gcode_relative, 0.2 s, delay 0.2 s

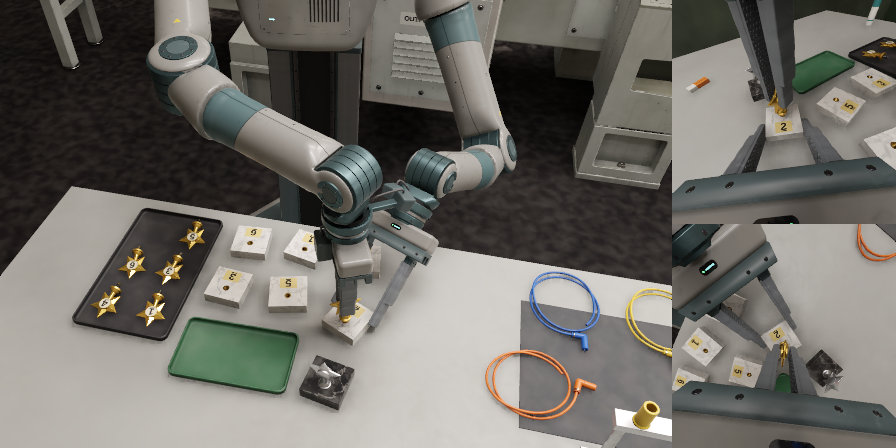R 711 114 922, 0 0 -100, 97 25 0, 18. L 684 132 869, 65 -44 -62, -56 -83 0, 65. Camera 1300 128 1696, -70 -4 -71, -5 100 0

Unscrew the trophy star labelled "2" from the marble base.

T1 G91 G1 X-0.7 Y1.0 Z-0.1 A-0.2 B-0.2 C-24.2 S59.6
T2 G91 G1 X0.0 Y0.0 Z0.0 A0.0 B0.0 C0.0 S54.7
